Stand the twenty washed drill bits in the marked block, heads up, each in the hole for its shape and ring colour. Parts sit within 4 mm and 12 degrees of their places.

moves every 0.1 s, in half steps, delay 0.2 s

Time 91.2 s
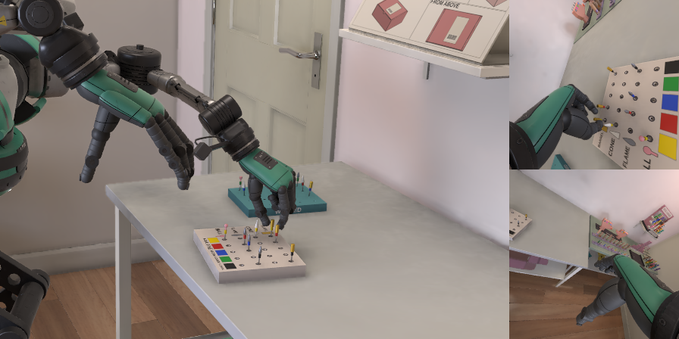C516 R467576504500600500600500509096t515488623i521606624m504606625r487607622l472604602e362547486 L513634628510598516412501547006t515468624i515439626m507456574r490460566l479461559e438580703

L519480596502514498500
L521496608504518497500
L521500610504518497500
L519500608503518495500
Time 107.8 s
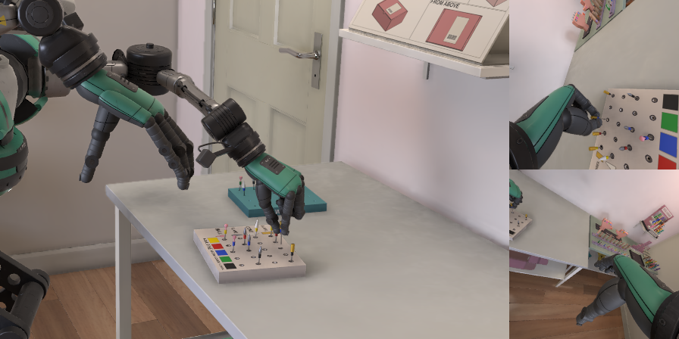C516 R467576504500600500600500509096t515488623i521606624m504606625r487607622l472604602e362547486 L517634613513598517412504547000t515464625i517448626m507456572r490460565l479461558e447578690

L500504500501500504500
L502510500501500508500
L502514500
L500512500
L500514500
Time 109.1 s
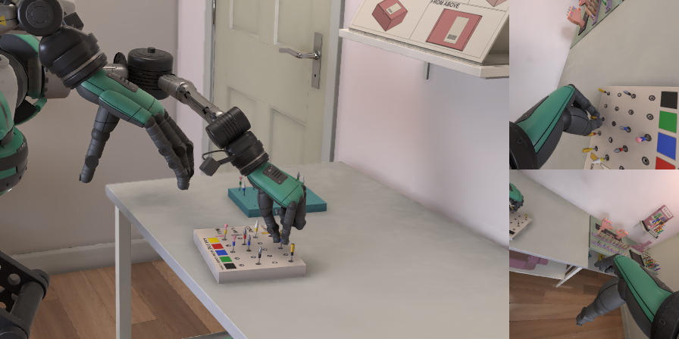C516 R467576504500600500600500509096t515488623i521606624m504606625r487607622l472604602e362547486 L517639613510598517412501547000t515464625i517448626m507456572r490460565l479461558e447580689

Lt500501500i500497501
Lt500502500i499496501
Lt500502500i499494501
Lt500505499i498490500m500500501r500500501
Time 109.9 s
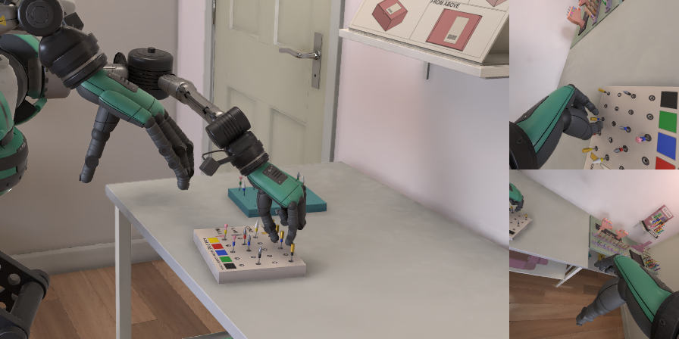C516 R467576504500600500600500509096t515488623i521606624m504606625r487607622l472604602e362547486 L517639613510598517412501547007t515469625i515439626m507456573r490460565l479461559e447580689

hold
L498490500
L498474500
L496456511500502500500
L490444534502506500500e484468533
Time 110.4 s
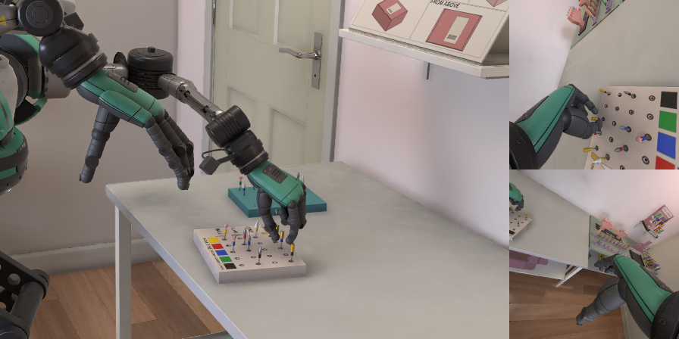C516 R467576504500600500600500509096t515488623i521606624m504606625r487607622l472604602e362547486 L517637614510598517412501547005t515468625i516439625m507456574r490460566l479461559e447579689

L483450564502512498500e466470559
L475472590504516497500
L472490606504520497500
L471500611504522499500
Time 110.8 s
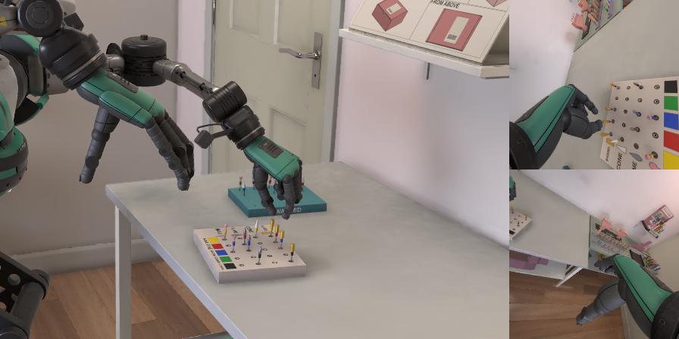C516 R467576504500600500600500509096t515488623i521606624m504606625r487607622l472604602e362547486 L514627625513598518415501553005t515467625i516439625m507456574r490460566l479461559e440575700

L471500611504522499500
L470500609506524497500e418498567
L470500609506526497500
L471500611506526497500
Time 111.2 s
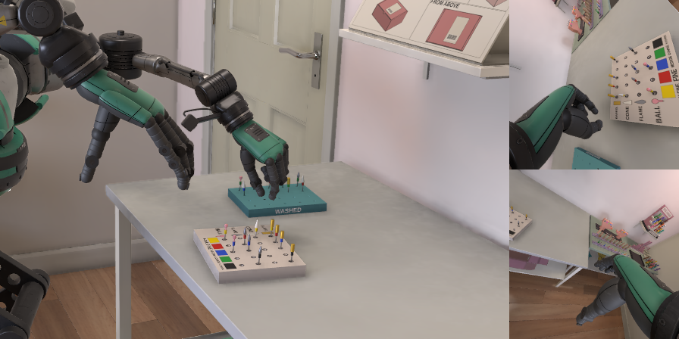C516 R467576504500600500600500509096t515488623i521606624m504606625r487607622l472604602e363547486 L508627648518597518425501567005t515467625i516439625m507456574r490460566l479461559e424576717

L471500611506524497500
L471500611506522499500
L472504604504520499500
L474510596504516499500
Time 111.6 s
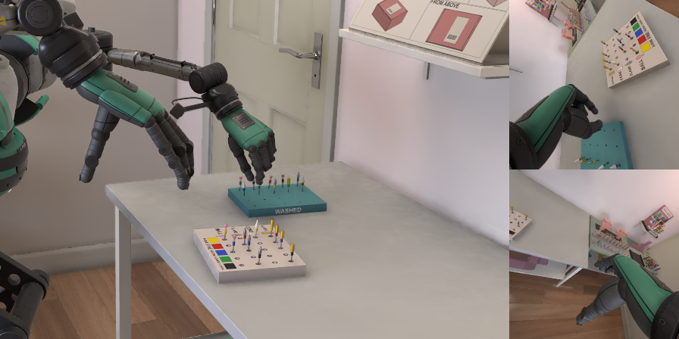C516 R467576504500600500600500509096t515488623i521606624m504606625r487607622l472604602e363547486 L501627671523596518438500578005t515467625i516439625m507456574r490460566l479461559e406577726

L480516573504512499500
L489522543
L495520519500504500500
L499512506500502500500
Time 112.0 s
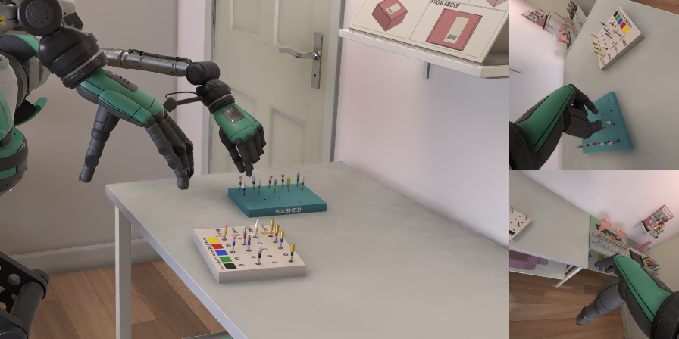C516 R467576504500600500600500509096t515488623i521606624m504606625r487607622l472604602e363547486 L497630686525595517445499584005t515467625i516439625m507456574r490460566l479461559e397578729

L500502500
hold
hold
hold
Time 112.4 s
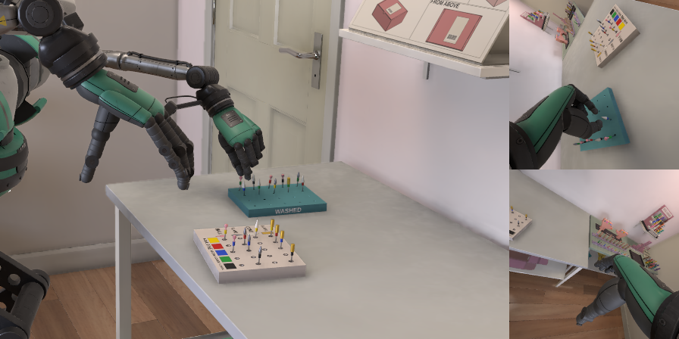C516 R467576504500600500600500509096t515488623i521606624m504606625r487607622l472604602e363547486 L497632687526595517446499584005t515467625i516439625m507456574r490460566l479461559e396578729

L500506498
L499514496
L500526500502500500500
L503534504
L503532504
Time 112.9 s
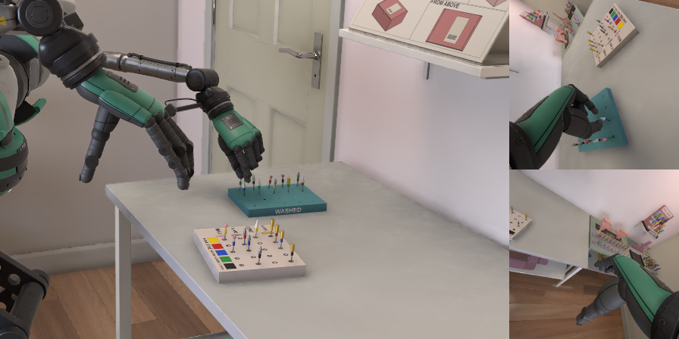C516 R467576504500600500600500509096t515488623i521606624m504606625r487607622l472604602e363547486 L497635686526595518446499584005t515467625i516439625m507456574r490460566l479461559e397579729

L500522502
L500512502
hold
hold
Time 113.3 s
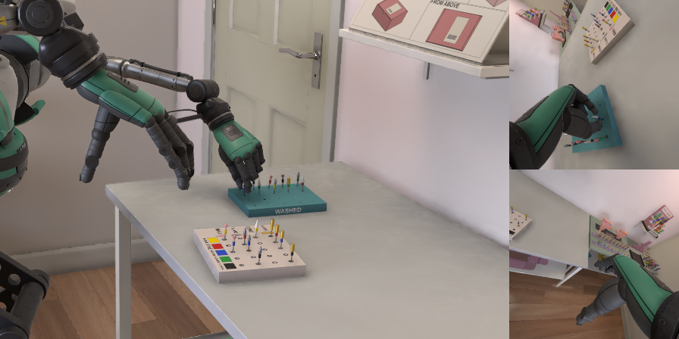C516 R467576504500600500600500509096t515488623i521606624m504606625r487607622l472604602e363547486 L497640687526595518446499584005t515467625i516439625m507456574r490460566l479461559e397580728

hold
Lt500495500i500504500
hold
Lt500495500i500505500
Lt500497500i500505500
Lt501500500i501505500
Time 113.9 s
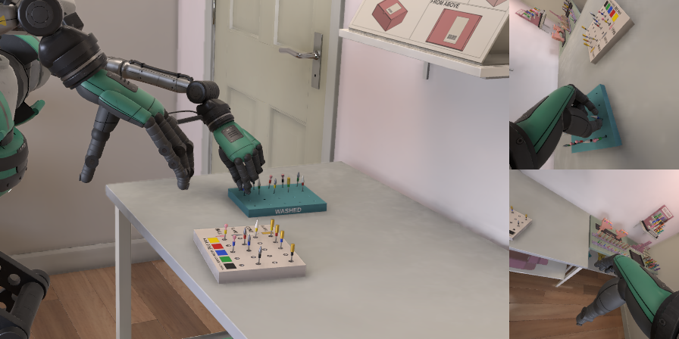C516 R467576504500600500600500509096t515488623i521606624m504606625r487607622l472604602e363547486 L498640687526595518446499584000t515464625i516442625m507456574r490460566l479461559e397580728

Li501505500
Lt500497499i500501499m500500499
Lt500496499i500500499r500500499l500500499
Li500500499m500500498
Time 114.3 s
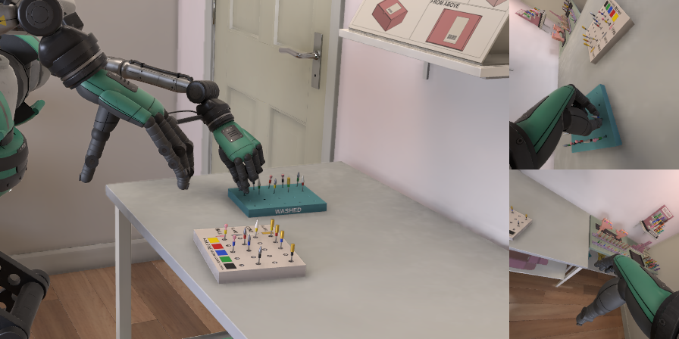C516 R467576504500600500600500509096t515488623i521606624m504606625r487607622l472604602e363547486 L498640687526595518446499584000t515464625i517446626m507456574r490460566l479461559e397580728

Li500499499
hold
L500496502494500503500
L503492506485500509500
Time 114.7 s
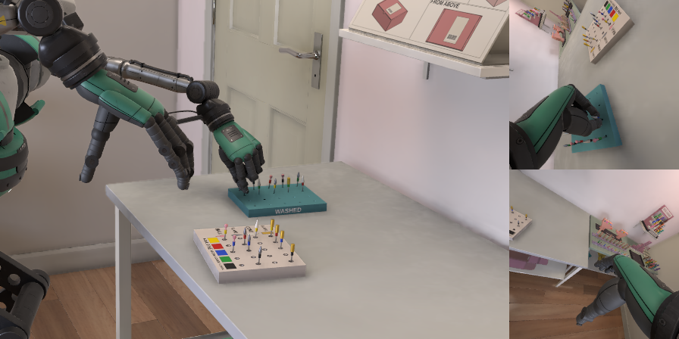C516 R467576504500600500600500509096t515488623i521606624m504606625r487607622l472604602e363547486 L498640687526595518446499584000t515464625i517448626m507456572r490460565l479461558e397580728

L503484506484500511500
L503474504
L501456494496498501500e502488500
L501438482500496500500e504482499
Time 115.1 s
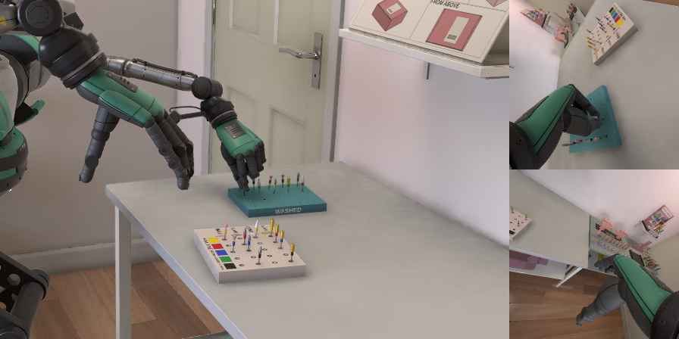C516 R467576504500600500600500509096t515488623i521606624m504606625r487607622l472604602e363547486 L498638688520597510446503584000t515464625i516448626m507456572r490460565l479461558e398580728

L506436454500492500500e512482498
L511454423500488500500
L515476402498484500500
L516490394498480500500
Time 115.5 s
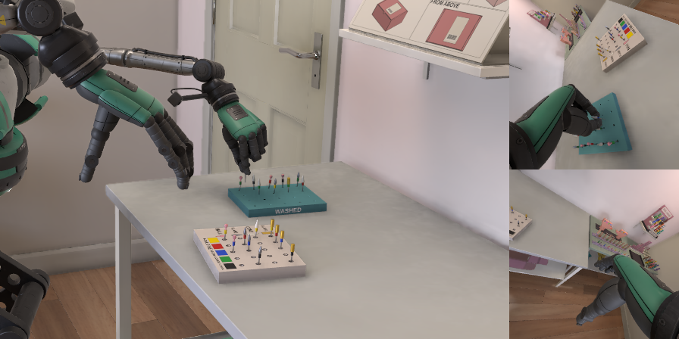C516 R467576504500600500600500509096t515488623i521606624m504606625r487607622l472604602e363547486 L498628683520597510443503582000t515464625i516448626m507456572r490460565l479461558e399577728

L515496392498480500500
L515498392498478500500
L517500391498478500500e574488461
L517500391498476500500e579486452
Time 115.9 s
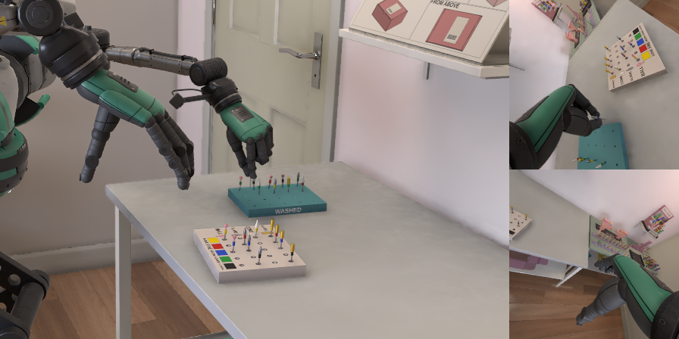C516 R467576504500600500600500509096t515488623i521606624m504606625r487607622l472604602e363547486 L502624660518598512432504573000t515464625i516448626m507456572r490460565l479461558e414575723

L515498392498476500500e579488443
L513500392498478500500e578494436
L515500392498480500500e577496428
L516506394498480500500e573498420
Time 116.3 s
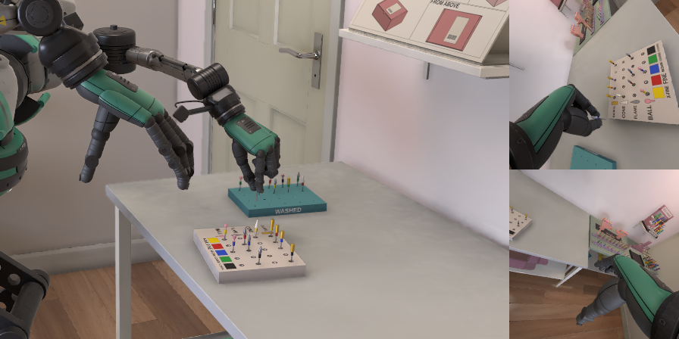C516 R467576504500600500600500509096t515488623i521606624m504606625r487607622l472604602e362547486 L506625637515598514421503561000t515464625i516448626m507456572r490460565l479461558e431573711

L514518404498484500500
L510532421498488498500
L507542448500490498500
L504538475
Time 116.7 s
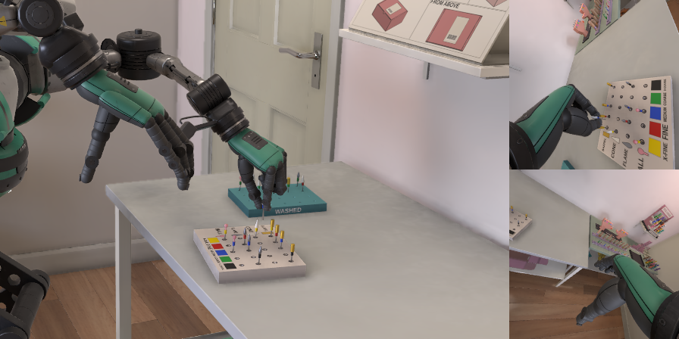C516 R467576504500600500600500509096t515488623i521606624m504606625r487607622l472604602e363547486 L509627616513598515414504550000t515464625i516448626m507456572r490460565l479461558e444574696

L501526494500498500500
hold
hold
hold
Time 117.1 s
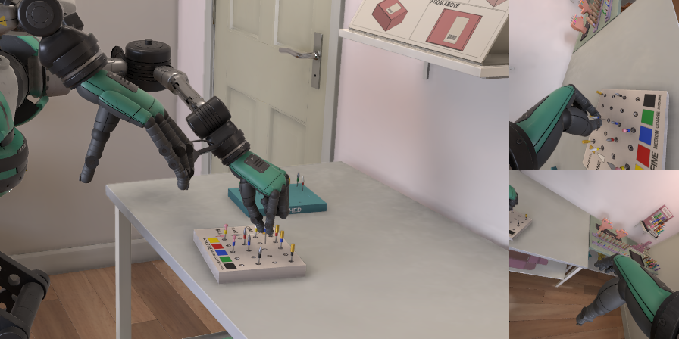C516 R467576504500600500600500509096t515488623i521606624m504606625r487607622l472604602e363547486 L510634611512598516412504547000t515464625i516448626m507456572r490460565l479461558e446577692

L500500500
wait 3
L500506500500500502500
L502512500
L502514500500500502500
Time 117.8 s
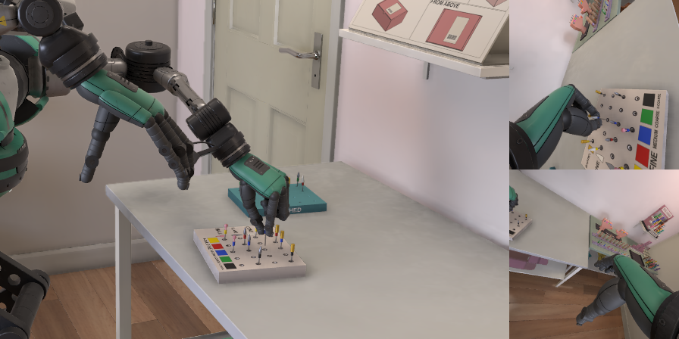C516 R467576504500600500600500509096t515488623i521606624m504606625r487607622l472604602e363547486 L510634611513598516412504547000t515464625i516448626m507456572r490460565l479461558e446577692

L500512500
L498514500
L498514500
L500510500
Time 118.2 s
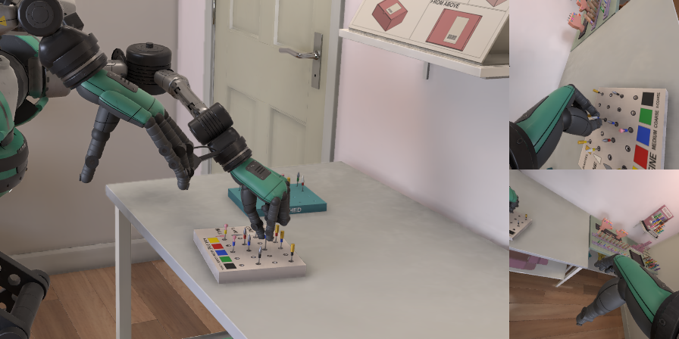C516 R467576504500600500600500509096t515488623i521606624m504606625r487607622l472604602e363547486 L510637611511598516412503547000t515464625i516448626m507456572r490460565l479461558e446579691

hold
hold
hold
Lt501498499
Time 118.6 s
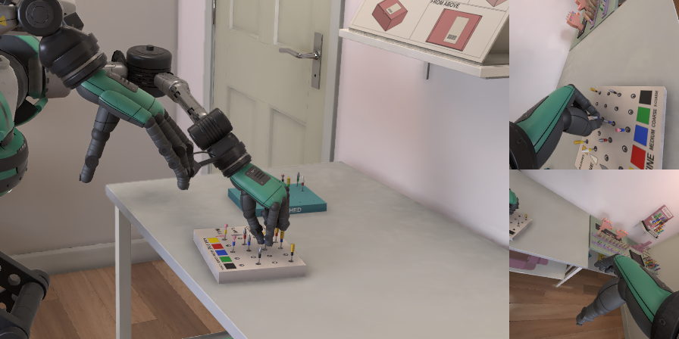C516 R467576504500600500600500509096t515488623i521606624m504606625r487607622l472604602e363547486 L510639611511598516412503547000t515464625i516448626m507456572r490460565l479461558e446579691

Lt500499500i500499500
Lt500501500
Lt500501500i500497501
Lt500502500i499496501
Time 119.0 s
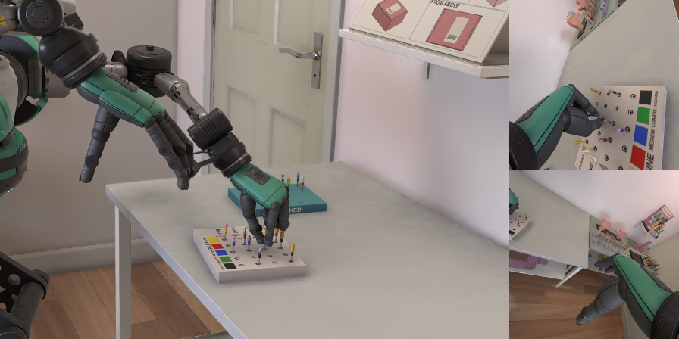C516 R467576504500600500600500509096t515488623i521606624m504606625r487607622l472604602e363547486 L510639611511598516412503547000t515465625i517448626m507456572r490460565l479461558e446579691

Lt500502500i499495501
Lt500505499i498490500m500500501r500500501
Lt500502499i499492499l500500501
Lt500500499
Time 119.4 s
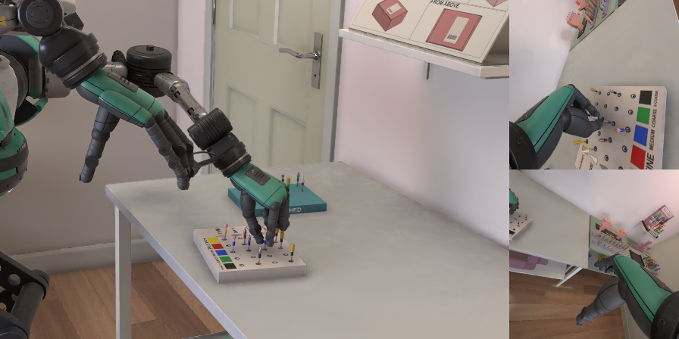C516 R467576504500600500600500509096t515488623i521606624m504606625r487607622l472604602e363547486 L510639611511598516412503547001t514468625i516447626m507456572r490460565l479461558e446579691

Lm500500501
L500492500t501498500i500499500e500488500
L500476500
L498458511
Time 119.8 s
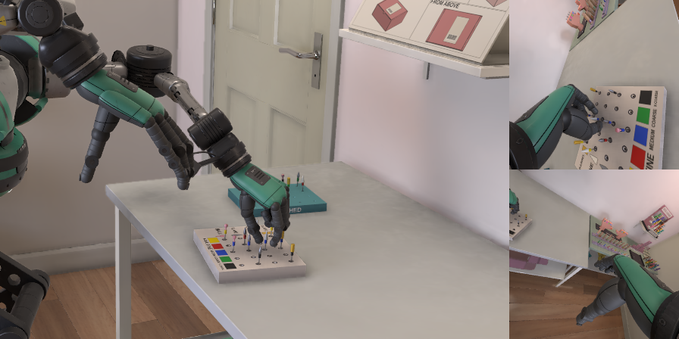C516 R467576504500600500600500509096t515488623i521606624m504606625r487607622l472604602e363547486 L510639611511598516412502547006t515469624i515439625m507456574r490460566l479461559e446579691

L497444529
L498450557500502498500
L496470584498504498500
L494490603498506498500e441496577
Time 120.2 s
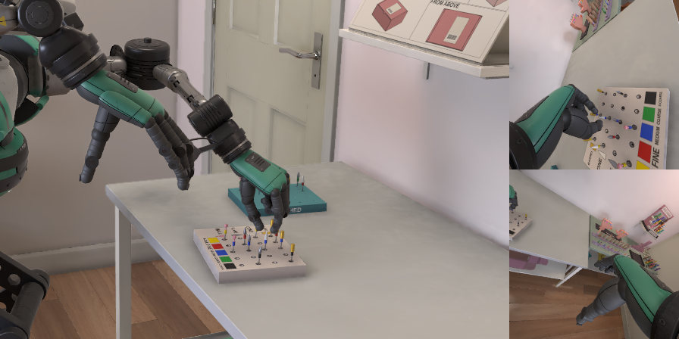C516 R467576504500600500600500509096t515488623i521606624m504606625r487607622l472604602e363547486 L510630615512598516412503547005t515468624i516439625m507456574r490460566l479461559e443574697

L493498609498506498500e432498577
L494498607497506496500e429502569
L494500607497506496500e426506564
L494500607495506497500e425506556
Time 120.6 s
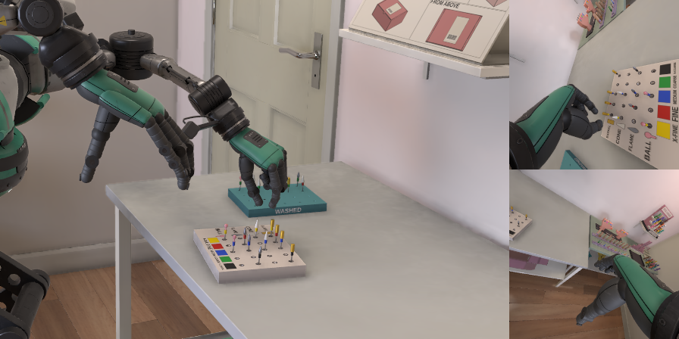C516 R467576504500600500600500509096t515488623i521606624m504606625r487607622l472604602e363547486 L509628636514598513414505551005t515468624i516439625m507456574r490460566l479461559e429575712

L492502607496506499500e427506547
L494498607497508496500
L495500609497508496500
L495500609497506496500
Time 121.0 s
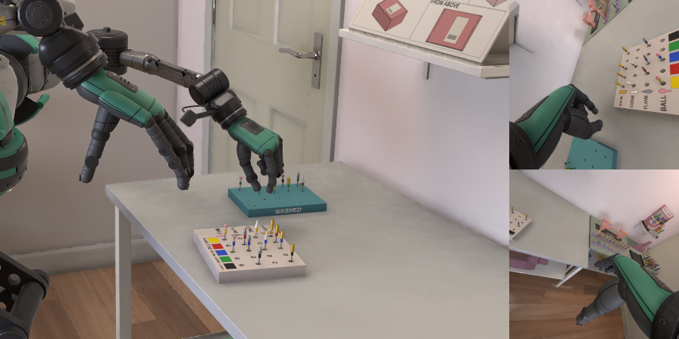C516 R467576504500600500600500509096t515488623i521606624m504606625r487607622l472604602e363547486 L507628658517598510417509554005t515468624i516439625m507456574r490460566l479461559e414576723

L494500607498504498500
L493502601498504498500
L496508590498504498500
L496516568500504498500
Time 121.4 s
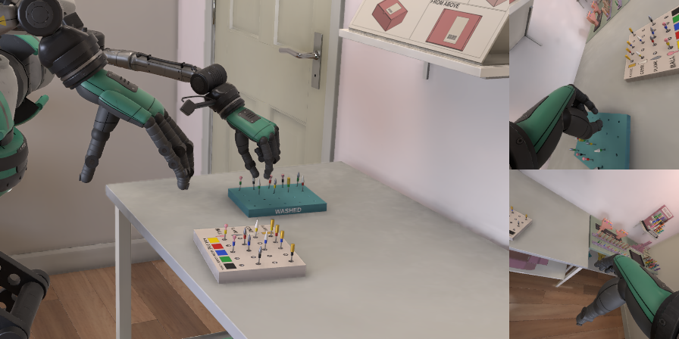C516 R467576504500600500600500509096t515488623i521606624m504606625r487607622l472604602e363547486 L506628680520598507419512557005t515468624i516439625m507456574r490460566l479461559e401577728

L497522539
L499518516
L501510504500500500500
hold
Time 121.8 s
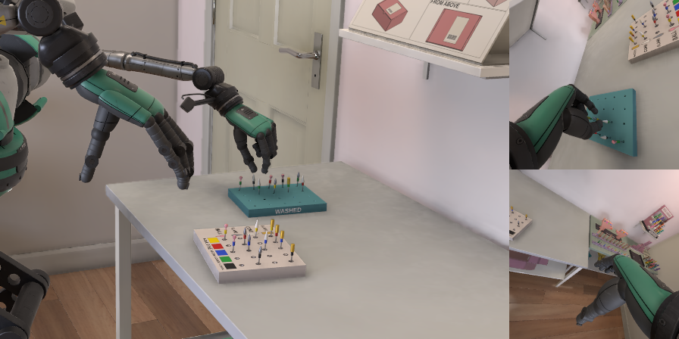C516 R467576504500600500600500509096t515488623i521606624m504606625r487607622l472604602e363547486 L505631692521598506420514559005t515468624i516439625m507456574r490460566l479461559e398578728

hold
hold
hold
L500522498498500498500
L502542498
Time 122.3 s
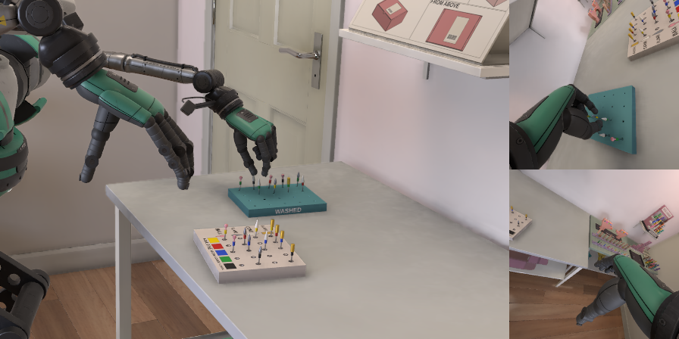C516 R467576504500600500600500509096t515488623i521606624m504606625r487607622l472604602e363547486 L505632692521598506420514559005t515468624i516439625m507456574r490460566l479461559e398578728

L502544498498500498500
L502526498
L500512498
hold
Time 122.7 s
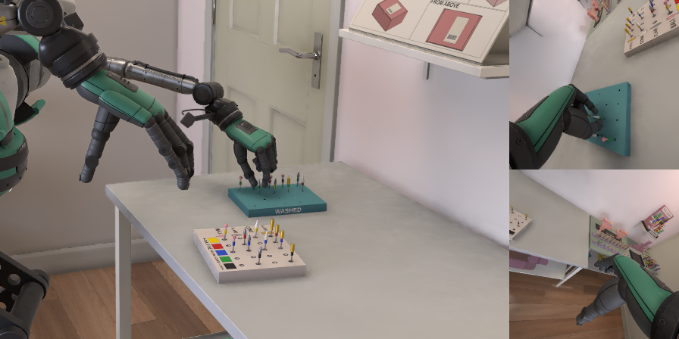C516 R467576504500600500600500509096t515488623i521606624m504606625r487607622l472604602e363547486 L506639691522597504421515559005t515468624i516439625m507456574r490460566l479461559e398580728

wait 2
Lt499496500i500504500
hold
Lt500496500i501504500
Lt500496500i500505500
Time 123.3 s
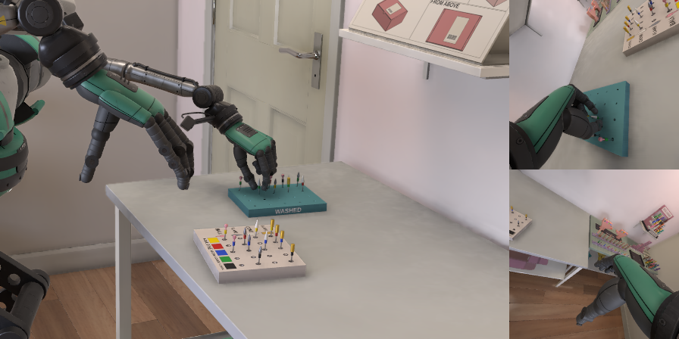C516 R467576504500600500600500509096t515488623i521606624m504606625r487607622l472604602e363547486 L506640691522597504421515559003t515466624i516441625m507456574r490460566l479461559e398580728

Lt500496500i500504500
Lt500496500i500505500
Lt500499499i500502499
Lm500500499
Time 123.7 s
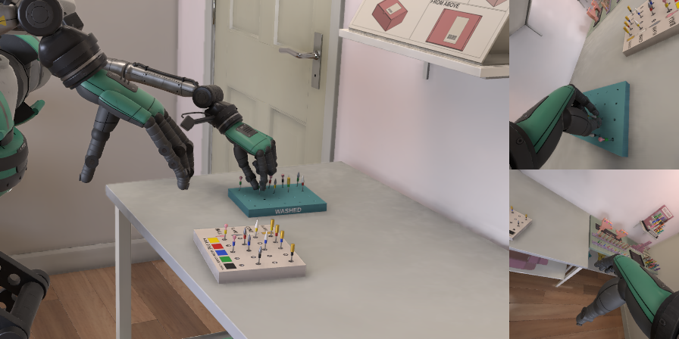C516 R467576504500600500600500509096t515488623i521606624m504606625r487607622l472604602e363547486 L506640691522597504421515559000t515462625i516445626m507456574r490460566l479461559e398580728

Lr500500499l500500499
Lt501499500
hold
hold
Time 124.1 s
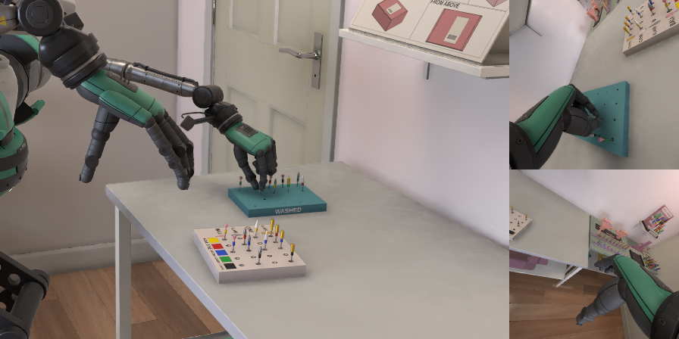C516 R467576504500600500600500509096t515488623i521606624m504606625r487607622l472604602e363547486 L506640691522597504421515559000t515462624i516446625m507456573r490460565l478461559e398580728

Li500501500
Lt499500500i500501500
Lt500501500i500499500
Lt500502500i500498500
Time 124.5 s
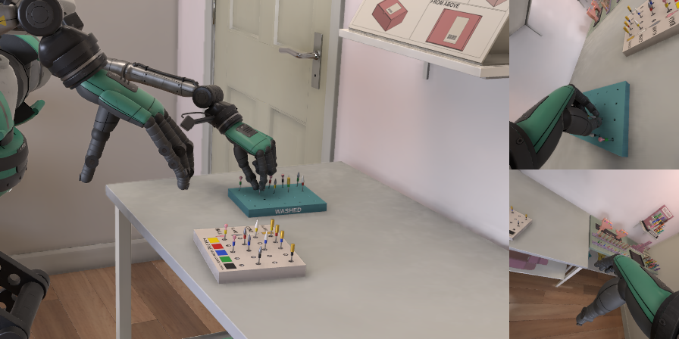C516 R467576504500600500600500509096t515488623i521606624m504606625r487607622l472604602e363547486 L506640691522597504421515559000t515462624i516445625m507456573r490460565l478461558e398580728

Lt500503500i500497500
Lt500504500i500496500
Li499496500r500500501l500500501
Lm500500501
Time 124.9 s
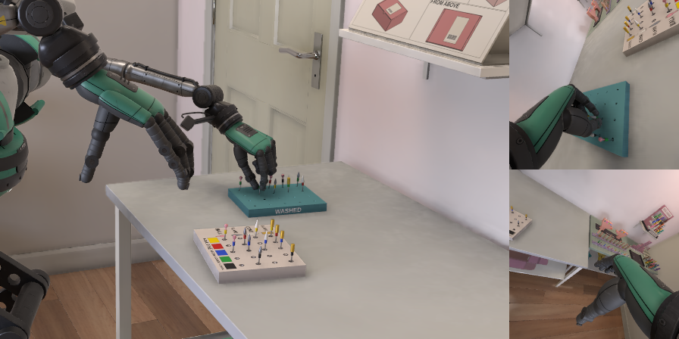C516 R467576504500600500600500509096t515488623i521606624m504606625r487607622l472604602e363547486 L506640691522597504421515559000t515464624i516443625m507456573r490460565l478461558e398580728

Li499498500
hold
Lt500501500i500499500
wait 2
L503496504495502509500
L507494505491502518500e527492493
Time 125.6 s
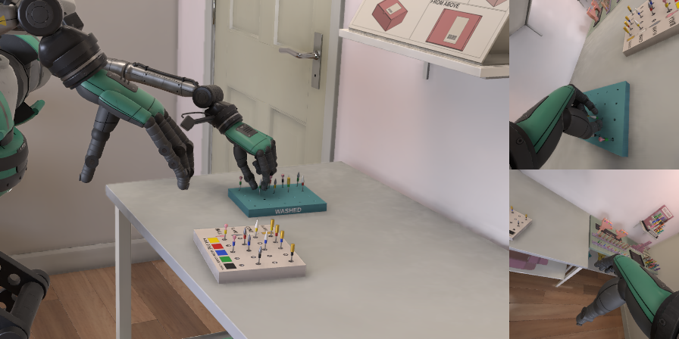C516 R467576504500600500600500509096t515488623i521606624m504606625r487607622l472604602e363547486 L506640691522597504421515559005t515467624i516440625m507456574r490460566l478461559e398580728

L507498503493502516500
L502504500
hold
hold
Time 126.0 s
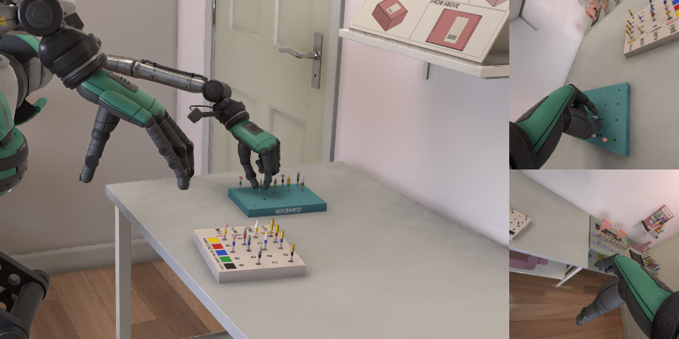C516 R467576504500600500600500509096t515488623i521606624m504606625r487607622l472604602e363547486 L506640692513599500420511559005t515468624i516440625m507456574r490460566l478461559e402579727

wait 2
Lt500497500i500502500
Lt500495500i500504500
Lt500495500
Lt500495500i500505500
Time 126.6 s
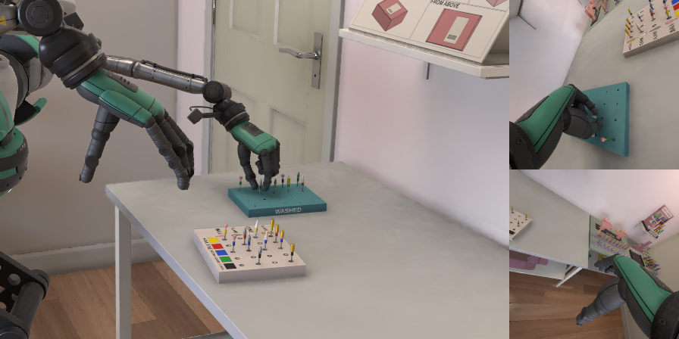C516 R467576504500600500600500509096t515488623i521606624m504606625r487607622l472604602e363547486 L506640692513599500420511559003t515466624i516440625m507456574r490460566l478461559e402579727

Lt500495500i500505500
Li501505500
Lt500499499i500501499
Lm500501499r500499499
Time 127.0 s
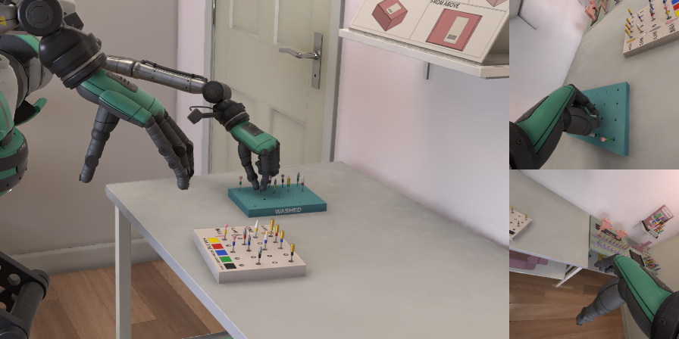C516 R467576504500600500600500509096t515488623i521606624m504606625r487607622l472604602e363547486 L506640692513599500420511559000t515462625i516445626m507456574r490460566l478461559e402579727

Ll501500499
hold
Lm500500499
hold
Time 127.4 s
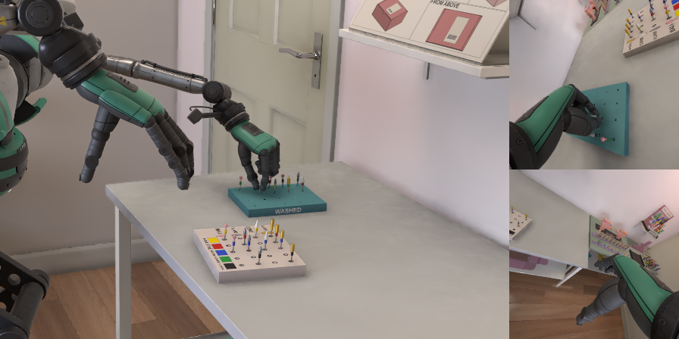C516 R467576504500600500600500509096t515488623i521606624m504606625r487607622l472604602e363547486 L506640692513599500420511559000t515462624i516444625m507457573r490459565l479461559e402579727

hold
L499496496509500494500
L497490494519500491500
L497476494515500491500
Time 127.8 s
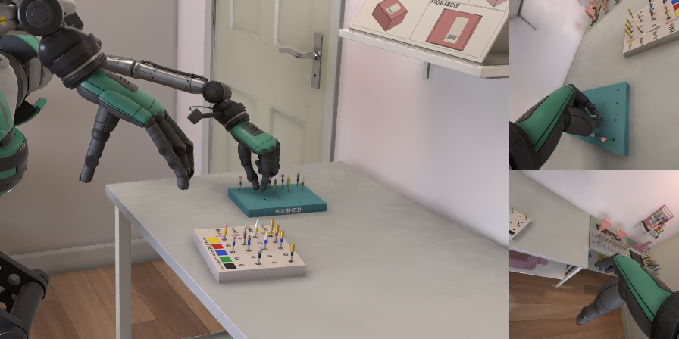C516 R467576504500600500600500509096t515488623i521606624m504606625r487607622l472604602e363547486 L506640692514599502420510560000t515462624i516444625m507457573r490459565l479461558e402579727

L497462494t501499500
L500442480500498500500
L503434457
L505446424500496500500
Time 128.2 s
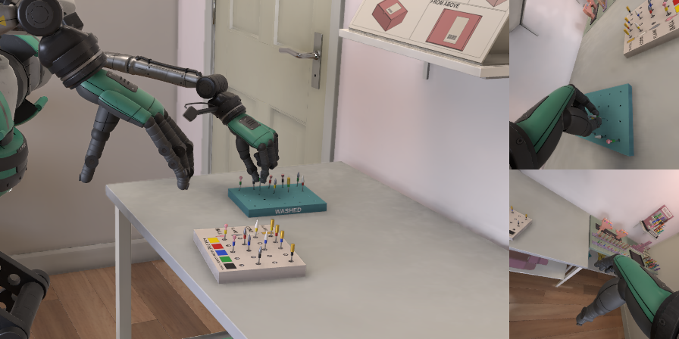C516 R467576504500600500600500509096t515488623i521606624m504606625r487607622l472604602e363547486 L506632690518598508420510560000t515462624i516444625m507457573r490459565l479461558e401578728

L504472398502496500500
L506488383502494500500e553488480
L507496381500494500500e561488475
L507500381500494500500e571490465
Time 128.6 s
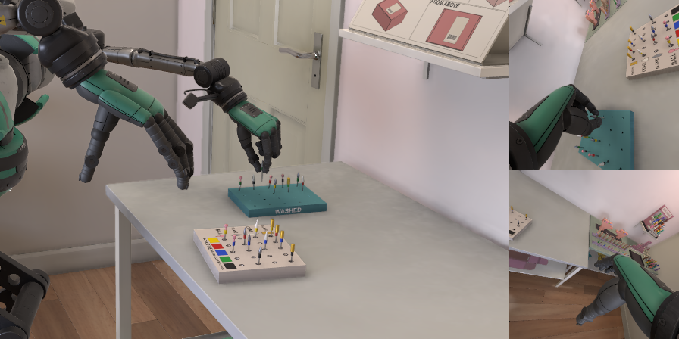C516 R467576504500600500600500509096t515488623i521606624m504606625r487607622l472604602e363547486 L507625671518598510419509557000t515462624i516444625m507457573r490459565l479461558e409575725

L506502381500492500500e574494459
L506498381500492500500e575494452
L506498381500494500500e575494444
L506500383500494498500e576496436
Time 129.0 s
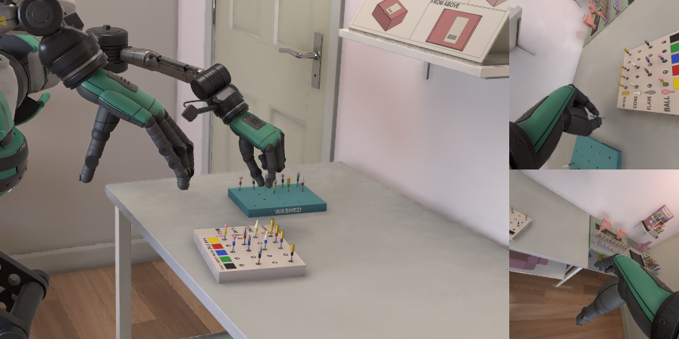C516 R467576504500600500600500509096t515488623i521606624m504606625r487607622l472604602e363547486 L509625649517598511416509554000t515462624i516444625m507457573r490459565l479461558e420574719

L506500383500492498500e573496428
L506502383500494500500t500499500e571498418
L506502383500494500500e564500414
L504524398e553510420
